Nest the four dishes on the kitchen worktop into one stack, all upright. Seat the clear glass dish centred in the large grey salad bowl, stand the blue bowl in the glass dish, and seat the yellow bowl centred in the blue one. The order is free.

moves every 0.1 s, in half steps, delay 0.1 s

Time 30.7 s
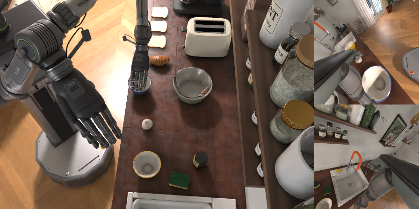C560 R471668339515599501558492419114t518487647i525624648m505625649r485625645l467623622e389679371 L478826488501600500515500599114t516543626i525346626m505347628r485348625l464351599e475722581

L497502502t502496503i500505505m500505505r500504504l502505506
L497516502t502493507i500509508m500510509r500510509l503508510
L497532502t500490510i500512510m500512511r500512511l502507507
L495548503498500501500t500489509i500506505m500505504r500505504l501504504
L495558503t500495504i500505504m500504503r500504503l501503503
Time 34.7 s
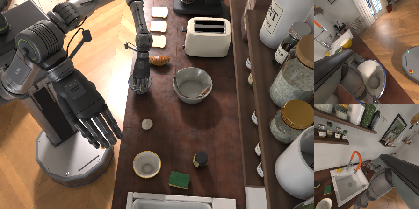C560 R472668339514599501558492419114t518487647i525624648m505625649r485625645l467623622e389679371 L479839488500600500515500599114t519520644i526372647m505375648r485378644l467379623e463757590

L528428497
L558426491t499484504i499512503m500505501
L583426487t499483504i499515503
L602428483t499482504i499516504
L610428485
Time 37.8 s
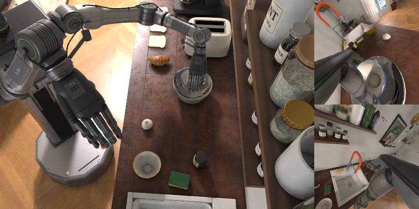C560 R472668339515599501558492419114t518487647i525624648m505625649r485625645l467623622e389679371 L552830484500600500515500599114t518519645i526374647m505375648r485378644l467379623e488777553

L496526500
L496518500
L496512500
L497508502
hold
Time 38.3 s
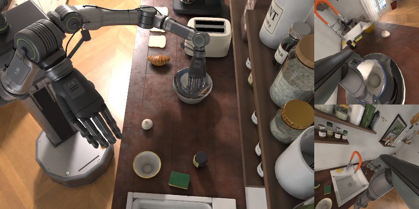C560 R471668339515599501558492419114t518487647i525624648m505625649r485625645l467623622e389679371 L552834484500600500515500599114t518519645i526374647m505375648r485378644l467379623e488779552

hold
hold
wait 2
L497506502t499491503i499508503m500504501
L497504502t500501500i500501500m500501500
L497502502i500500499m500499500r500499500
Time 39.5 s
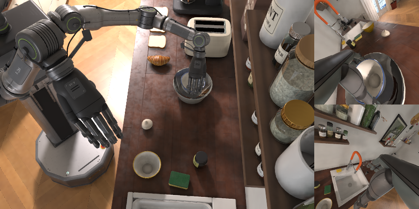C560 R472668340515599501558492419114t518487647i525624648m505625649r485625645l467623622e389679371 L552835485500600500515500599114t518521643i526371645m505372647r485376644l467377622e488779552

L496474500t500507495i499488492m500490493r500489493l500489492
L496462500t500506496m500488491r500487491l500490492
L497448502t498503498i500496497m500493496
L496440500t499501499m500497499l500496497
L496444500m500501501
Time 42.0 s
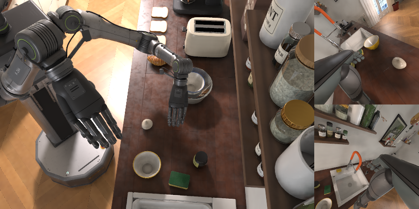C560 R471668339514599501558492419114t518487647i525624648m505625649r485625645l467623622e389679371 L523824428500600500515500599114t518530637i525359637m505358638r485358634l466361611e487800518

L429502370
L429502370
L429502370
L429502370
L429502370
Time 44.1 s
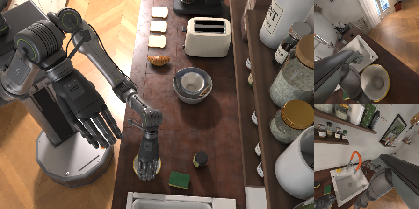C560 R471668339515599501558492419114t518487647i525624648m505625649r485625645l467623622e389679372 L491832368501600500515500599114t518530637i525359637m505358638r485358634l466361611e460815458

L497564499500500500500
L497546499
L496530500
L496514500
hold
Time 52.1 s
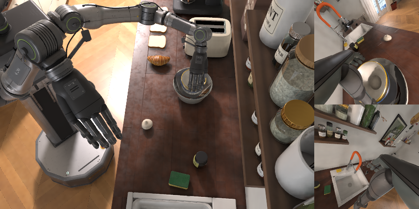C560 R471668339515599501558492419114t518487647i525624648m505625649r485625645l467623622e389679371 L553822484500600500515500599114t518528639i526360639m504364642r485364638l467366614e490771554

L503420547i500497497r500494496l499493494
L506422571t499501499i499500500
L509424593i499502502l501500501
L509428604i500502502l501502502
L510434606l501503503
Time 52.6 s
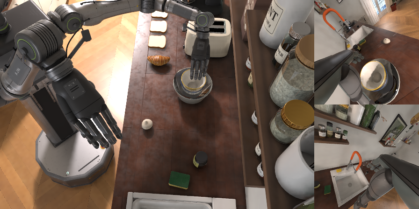C560 R471668339515599501558492419114t518487647i525624648m505625649r485625645l467623622e389679371 L555806498500600500515500599114t518529637i525358637m504358639r485358634l466360609e489755563

L509440597l500501501
L506452576
L503466552
L499480529
hold
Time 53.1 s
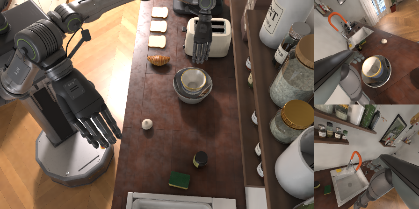C560 R471668339515599501558492419114t518487647i525624648m505625649r485625645l467623622e389679371 L557798512500600500515500599114t518530637i525359638m504358639r485358634l466361610e487744568

hold
hold
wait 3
L492496502
hold
hold
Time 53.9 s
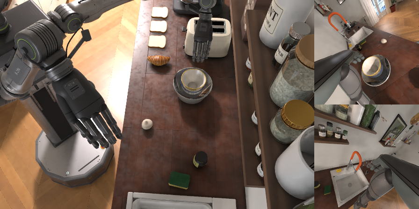C560 R471668339515599501558492419114t518487647i525624648m505625649r485625645l467623622e389679371 L557797513500600500515500599114t518530637i525359638m504358639r485358634l466361610e487743568

hold
L494498501
hold
hold
hold
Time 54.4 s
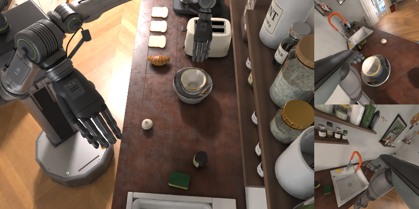C560 R471668339515599501558492419114t518487647i525624648m505625649r485625645l467623622e389679371 L557797513500600500515500599114t518530637i525359638m504358639r485358634l466361610e487743568

hold
hold
hold
hold
hold
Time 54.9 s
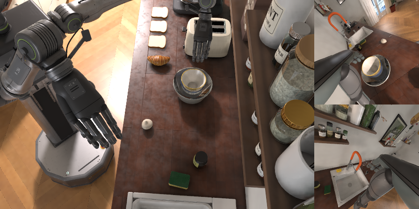C560 R471668339515599501558492419114t518487647i525624648m505625649r485625645l467623622e389679371 L557798513500600500515500599114t518530637i525359638m504358639r485358634l466361610e487743568

done
